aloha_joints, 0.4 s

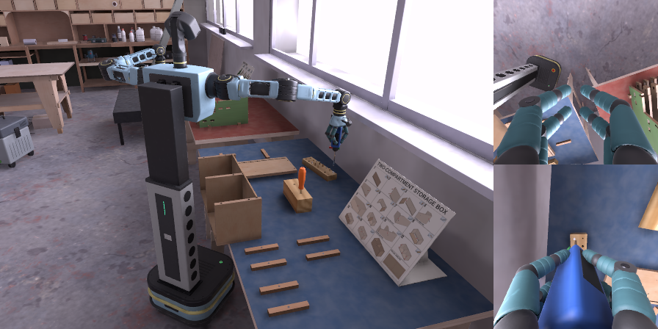R joints 106 83 -124 53 -78 77 5, 369 -689 1068, 0 0 -100, -79 61 0, 15, tips 19 -15 129, 19 17 130, -19 18 130, -19 -17 130. L joints 79 93 -62 123 -80 103 52, 353 379 1217, 0 -1 -100, 94 35 0, 12, tips 19 14 131, 19 -14 131, -19 -14 132, -19 14 131. Torso joints 861. Base. Camera -1316 -1082 1735, 80 43 -43, 47 -88 -1
[1.387, 1.621, -1.090, 2.144, -1.393, 1.805, 0.906, 0.11, 0.019, 0.014, 0.131, 0.019, -0.014, 0.131, -0.019, -0.014, 0.132, -0.019, 0.014, 0.131, 1.858, 1.451, -2.158, 0.920, -1.356, 1.347, 0.094, 0.14, 0.019, -0.015, 0.129, 0.019, 0.017, 0.130, -0.019, 0.018, 0.130, -0.019, -0.017, 0.130, 0.861, 0.000, 0.000, 0.000]

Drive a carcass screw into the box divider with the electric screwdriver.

[1.387, 1.622, -1.091, 2.144, -1.393, 1.805, 0.905, 0.11, 0.019, 0.014, 0.131, 0.019, -0.014, 0.132, -0.019, -0.014, 0.132, -0.019, 0.015, 0.131, 1.806, 1.413, -2.170, 0.882, -1.303, 1.302, 0.082, 0.00, 0.017, 0.020, 0.105, 0.020, -0.034, 0.073, -0.018, -0.034, 0.072, -0.018, 0.036, 0.072, 0.861, 0.000, 0.000, 0.000]
